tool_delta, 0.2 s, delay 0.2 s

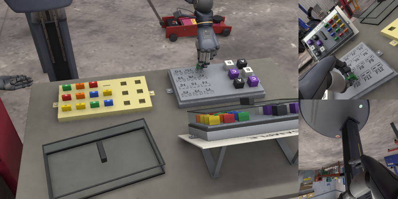R -601 983 1119, 95 -20 24, 2 80 61, 96, tips 15 -12 123, 21 106 124, 4 106 125, -13 107 122, -28 104 102. L 203 728 935, -1 100 -4, -16 4 99, 4, tips 15 -38 124, 23 -58 125, 5 -57 125, -10 -43 56, -22 -41 51. Base. Camera 1666, 0 70 71, 100 0 0

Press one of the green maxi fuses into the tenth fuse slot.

R500500500 L500501506501502506496t503477491i498511496m500511495r500500500l500500500 B500500500
